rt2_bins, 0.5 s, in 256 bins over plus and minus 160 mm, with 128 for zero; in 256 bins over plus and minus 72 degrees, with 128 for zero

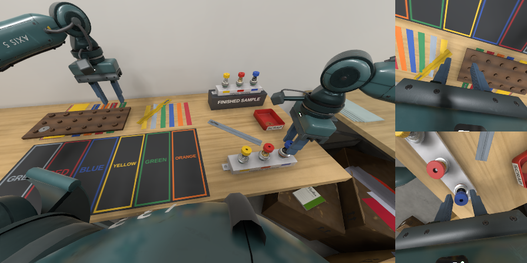R 416 -178 83, 0 -1 -100, 100 1 0, 37. L 417 404 142, 1 -1 -100, -42 91 -1, 43. Base. Head 15 45. Camera 108 21 384, 68 18 -71, 26 -97 0

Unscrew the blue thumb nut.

0 128 128 128 128 128 128 254 128 128 128 128 128 128 156 128 128 128 128 128
